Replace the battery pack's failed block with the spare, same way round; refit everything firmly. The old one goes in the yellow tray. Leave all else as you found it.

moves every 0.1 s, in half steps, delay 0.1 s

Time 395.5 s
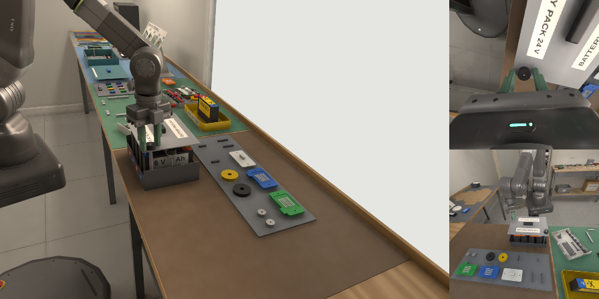C529 R455614445500600500560500580037e393487455

R498500501500380500500
R498498501499380498500
R496498501499380498500
R496498501498380501500
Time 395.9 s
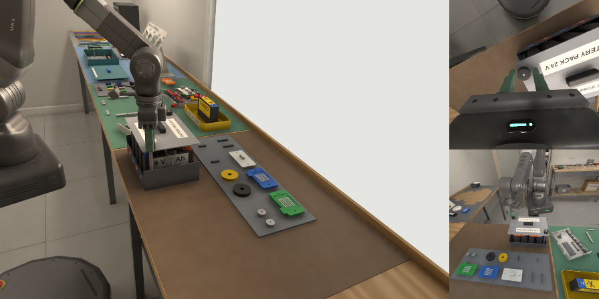C529 R455614445500600500476500597037e393487455

R498500501498380501500
R498500501500380500500
R498498501500380500500
R498498501500380500500
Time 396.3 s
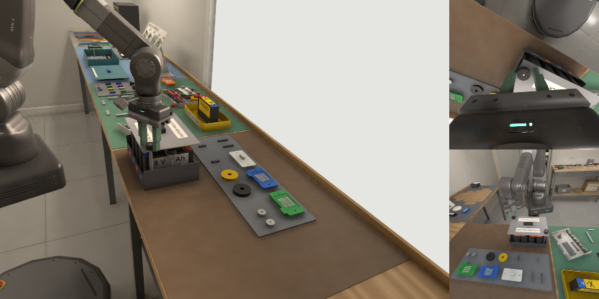C529 R455614445500600500410500543037e393487455

R498498501499380498500
R497500499499380498500
R498498501500406500463
R498500501500452500500
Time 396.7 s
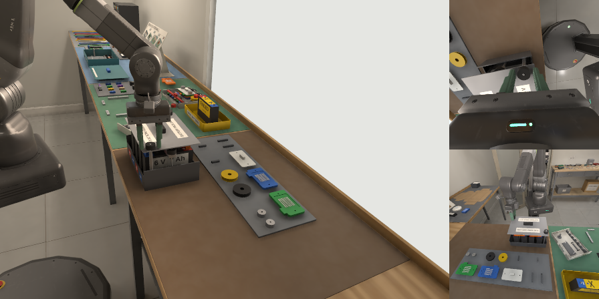C529 R455614445500600500409500459037e393487455

hold
hold
R498498501
hold
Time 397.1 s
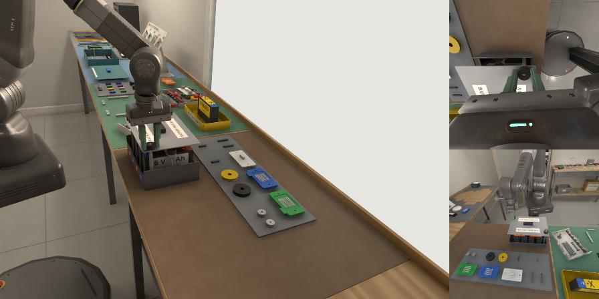C529 R455614445500600500414500448027e393487455

R498498501500526500500
R498498501500574500500
R498498501500608500500
R498498501500620500500
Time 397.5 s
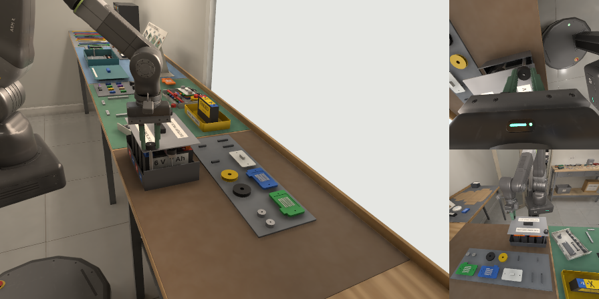C529 R455614445500600500402500481027e393487455

R497498499500620500500
R496498499500620500500
R496498499500620500500
R496498499502620499500
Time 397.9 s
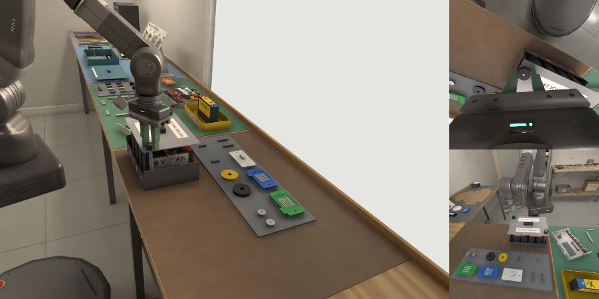C529 R455614445500600500423500564027e393487455

R496498501502620499500
R496498501502622499500
R496498501502622499500
R496498501502620499500
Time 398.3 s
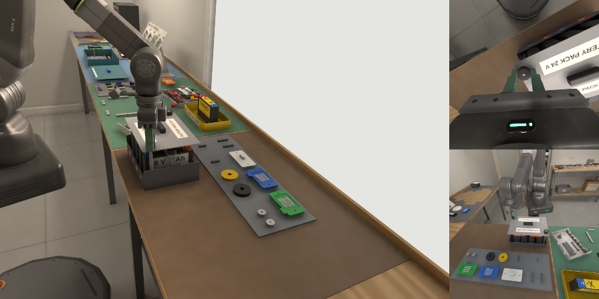C529 R455614445500600500502500600027e393487455

R496498501502620499500
R496498501502620499500
R496498501502620499500
R496498501502620499500
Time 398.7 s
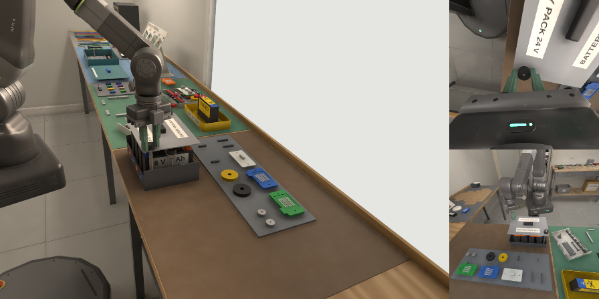C529 R455614444500600499578501562027e393487455

R497498503501622497500
R497498503501622497500
R497498503501620497500
R497498503501620497500
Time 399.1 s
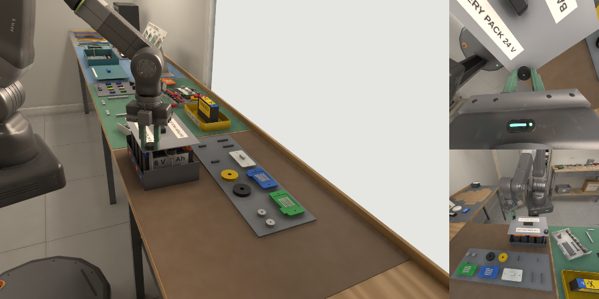C529 R455614444499600500597501478027e393487455

R497498503501620497500
R499498503499620498500
R499498503499594498500
R499498503499548498500
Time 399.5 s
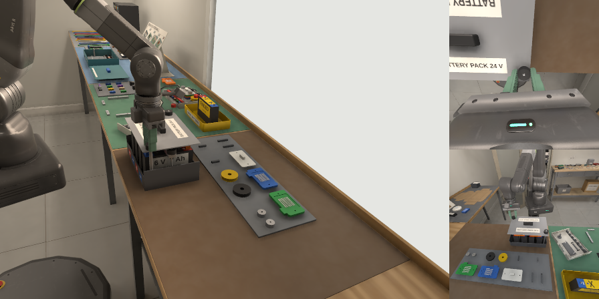C529 R455614444499600500546500411027e393487455

hold
hold
R499498503499500498510
hold
hold
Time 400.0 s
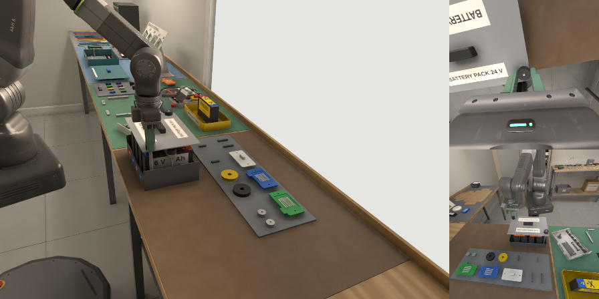C529 R455614445500600500535500406027e393487455

hold
R498498501
hold
R498498501500490500500
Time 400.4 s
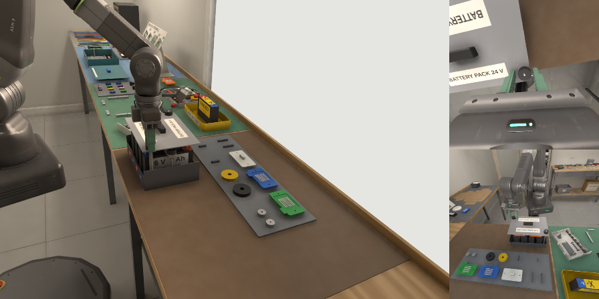C529 R455614445500600500535500406037e393487455

R498498501500450500500
R498500501500406500500
R498500501500384500500
R498498501500380500500
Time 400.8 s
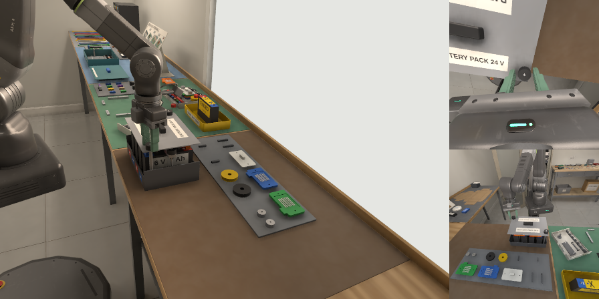C529 R455614445500600500573500432037e393487455

R498498501500380500500
R498498501500380500500
R498500501500380500500
R498500501500380500500
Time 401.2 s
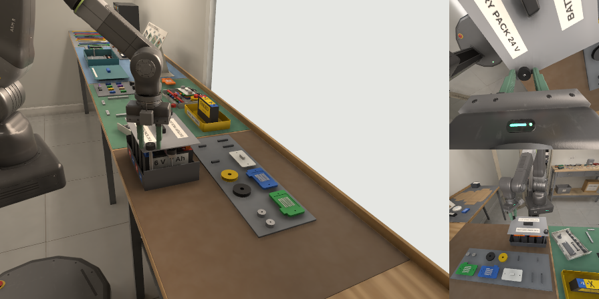C529 R455614445500600500599500514037e393487455

R497498499500380500500
R497498499500380500500
R498498501500380500500
R498500501500380500500
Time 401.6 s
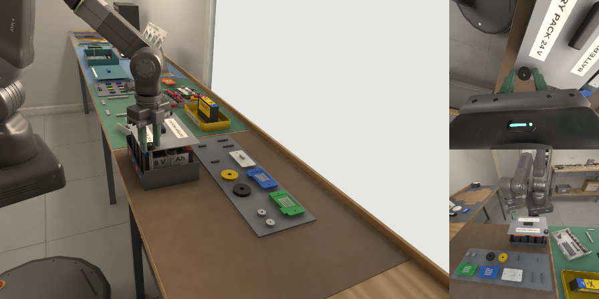C529 R455614445500600500552500586037e393487455

R498500501500378500500
R498498501499378498500
R498498501499380498500
R496498501500380500500
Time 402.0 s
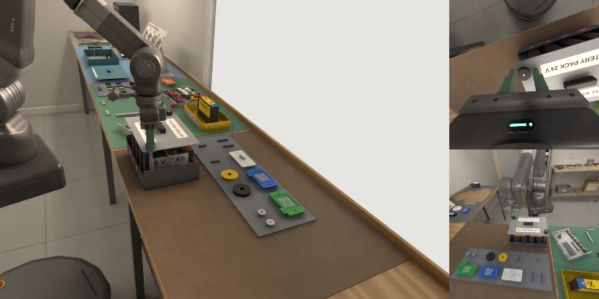C529 R455614445500600500466500594037e393487455

R498500501498380501500
R498500501500380500500
R498498501500380500500
R498498501500380500500
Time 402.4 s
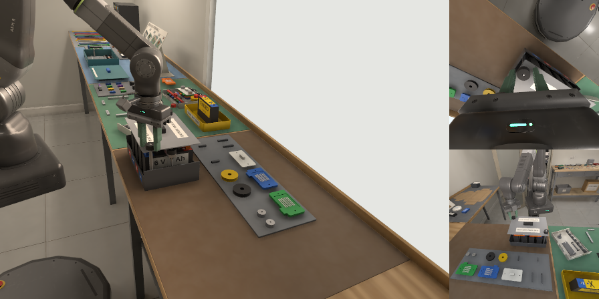C529 R455614445500600500405500533037e393487455

R498498501499380498500
R498500501499388498463
R498498501500428500500
hold
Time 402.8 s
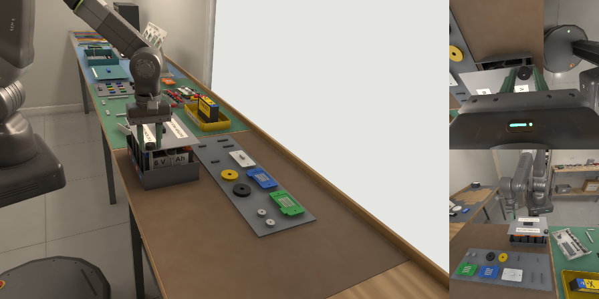C529 R455614445500600500412500453037e393487455

R498498501500496500500
hold
hold
R498500501499508498500
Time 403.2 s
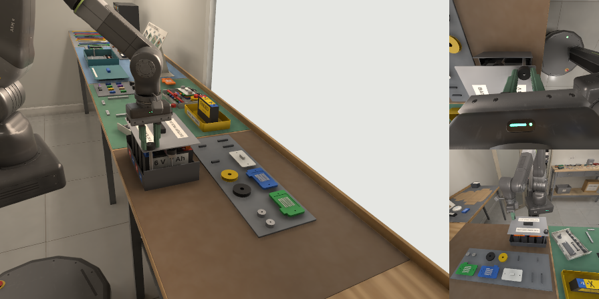C529 R455614445500600500414500448026e393487455

R498500501500550500500
R498500501500594500500
R497500499500616500500
R497500499500620500500
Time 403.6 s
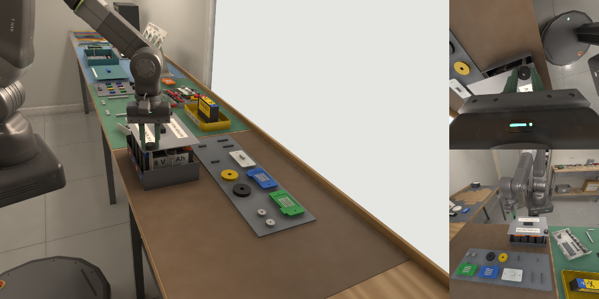C529 R455614445500600500400500492026e393487455

R497500499500620500500
R496500499500620500500
R496500499500620500500
R496500499500622500500
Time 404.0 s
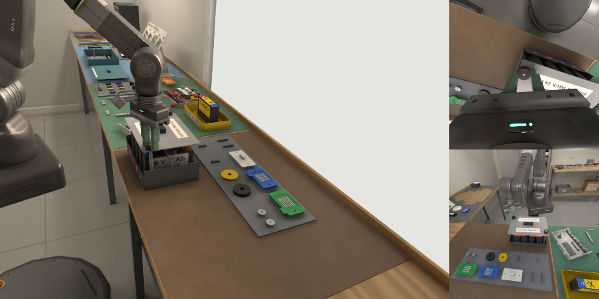C529 R455614445500600500431500572026e393487455

R496500501500622500500
R496500501500620500500
R496500501502620499500
R496500501502620499500
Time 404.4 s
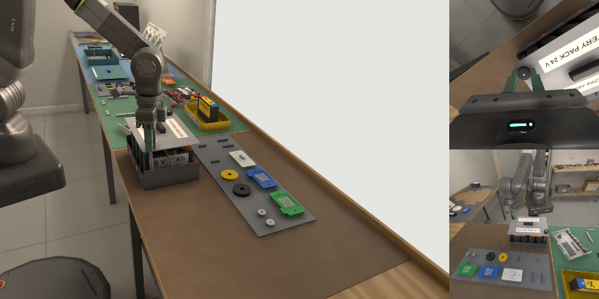C529 R455614445500600500513500599026e393487455

R496500501502620499500
R496500501502620499500
R496500501502622499500
R497500503501622497500
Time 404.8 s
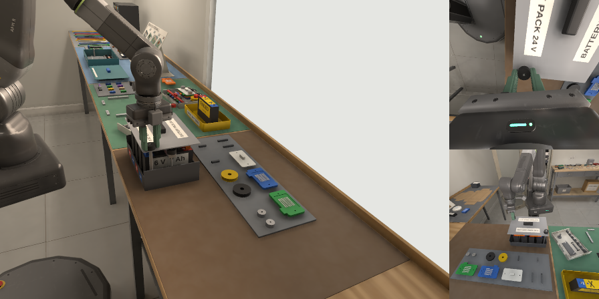C529 R455614444500600500585501553026e393487455

R497500503501620497500
R497500503501620497500
R497500503500620500500
R497500503500622500500
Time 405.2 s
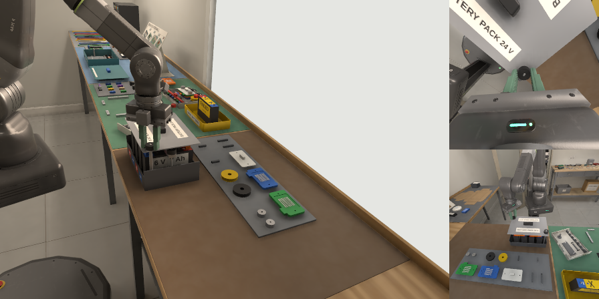C529 R455614444500600500595500468027e393487455

R496500501500624500500
R496500501500616500500
R496500501500574500500
R496500501500532500500
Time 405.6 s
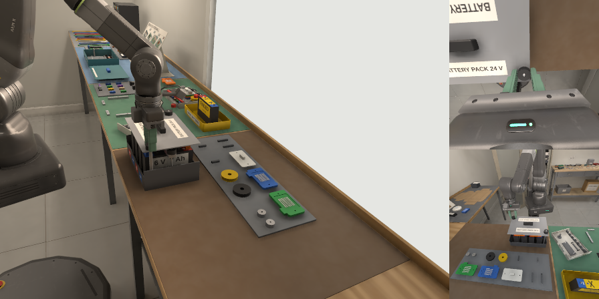C529 R455614445500600500542500409027e393487455

hold
hold
R496498501500502500513
hold
hold
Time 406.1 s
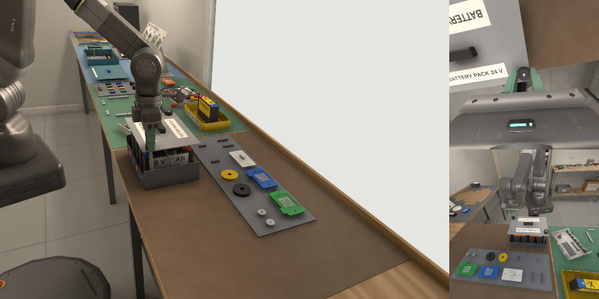C529 R455614445500600500536500407027e393487455

hold
R498494501
R498474501
R496448501
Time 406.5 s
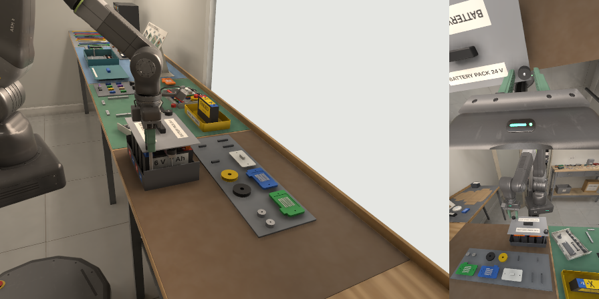C529 R455613445500600500535500406040e393487455

R487422500
R475408500
R454410503
R441420506
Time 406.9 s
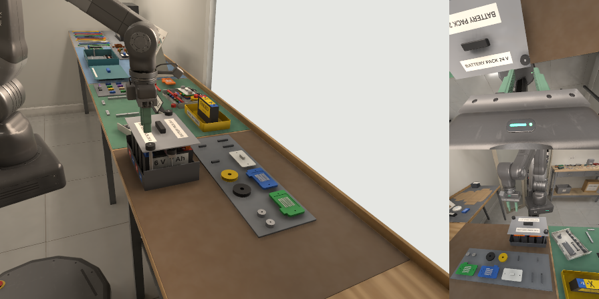C529 R452597445500600500535500406040e381483454

R440436504
R450454502
R471478502500500500500
R490494501
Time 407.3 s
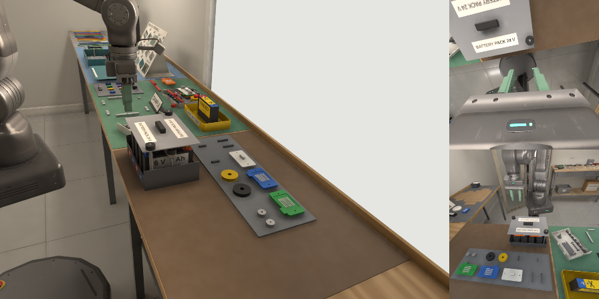C529 R440584445500600500535500406040e362479452

hold
hold
hold
hold
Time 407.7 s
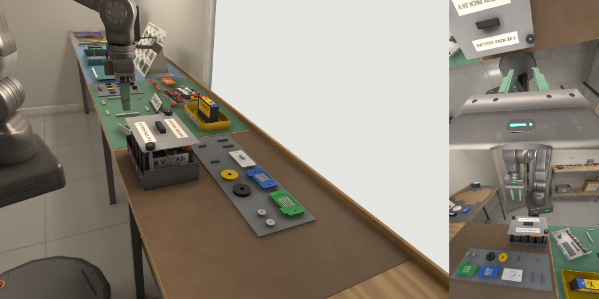C529 R440584445500600500535500406040e360479452

hold
hold
hold
hold
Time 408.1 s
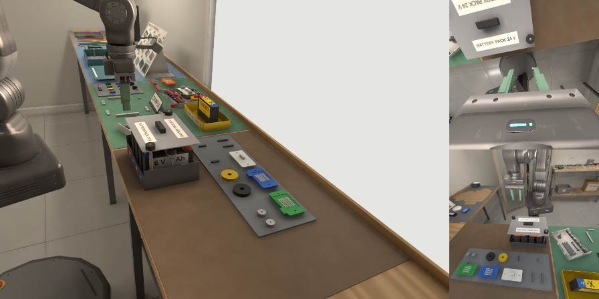C529 R440584445500600500535500406040e360479452

hold
hold
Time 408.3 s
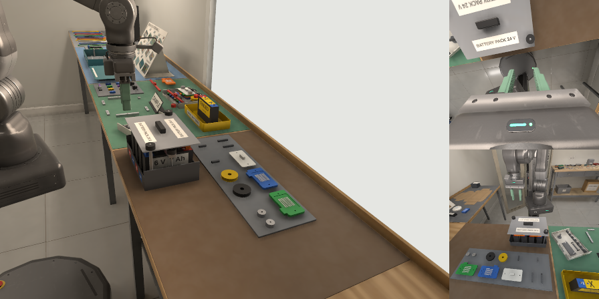C529 R440584445500600500535500406040e360479452

R498498501
done
